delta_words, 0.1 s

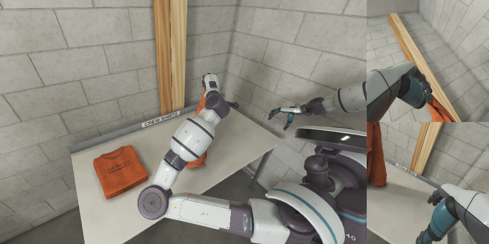R 687 718 939, -21 98 3, -59 -15 79, 101, tips 22 -1 154, 30 119 155, 6 122 154. L 139 405 840, -10 57 81, 8 82 -57, 0, tips 22 -53 151, 29 -68 154, 6 -66 153. Base. Camera 1004, 1 61 79, 100 -2 0

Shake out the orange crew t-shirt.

R left 25 up 14 near 2 ccw 1 tipleft 4 close 1t500501500i500499500m500498500 L left 1 up 41 away 6 tipaway 4 tipleft 1t503483493i500514494m500505498 B500500500
